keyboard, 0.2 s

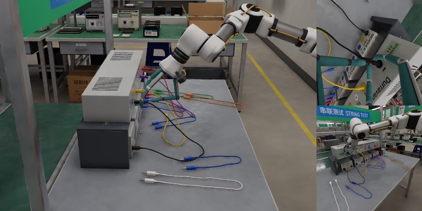R -48 492 1162, -57 82 2, -82 -57 4, 25, tips 0 -16 168, 18 11 199, -17 10 200. Base. Camera 1460, 0 40 92, 100 0 0

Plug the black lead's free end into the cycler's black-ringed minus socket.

> x8 index -8 -5 -2 middle 9 -5 -2
